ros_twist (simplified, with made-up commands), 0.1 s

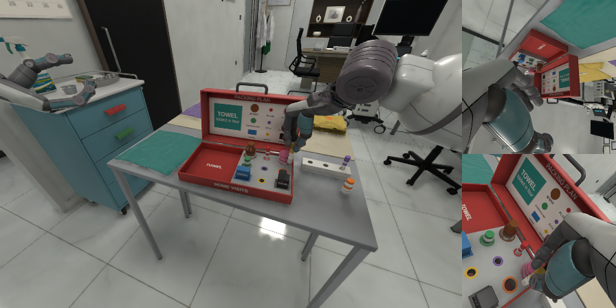R 703 -246 144, 1 0 -100, 98 20 1, 7, tips 22 44 153, 30 72 154, 5 70 155. L 779 318 337, 62 -73 28, 31 55 77, 52, tips 21 -22 153, 30 -94 155, 6 -94 154. Base. Head -6 36. Camera 266 -9 441, 80 -9 -59, -11 -99 0

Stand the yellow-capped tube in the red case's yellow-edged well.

right_twist: {linear: {x: -0.081, y: 0.209, z: 0.015}, angular: {x: 0.00, y: 0.00, z: 0.25}}
right_gripper: {position: 0.000}
right_thumb: {thumb_x: 0.000, thumb_y: 0.000, thumb_z: 0.000}
right_index: {index_x: 0.000, index_y: 0.000, index_z: 0.000}
right_middle: {middle_x: 0.000, middle_y: 0.000, middle_z: 0.000}
left_twist: {linear: {x: 0.000, y: 0.000, z: 0.000}, angular: {x: 0.00, y: 0.00, z: 0.00}}
left_gripper: {position: 0.052}
left_thumb: {thumb_x: 0.000, thumb_y: 0.000, thumb_z: 0.000}
left_index: {index_x: 0.000, index_y: 0.000, index_z: 0.000}
left_middle: {middle_x: 0.000, middle_y: 0.000, middle_z: 0.000}
cmd_vel: {linear: {x: 0.000, y: 0.000}, angular: {z: 0.00}}
head: {pan: 0.00, tilt: 0.00}
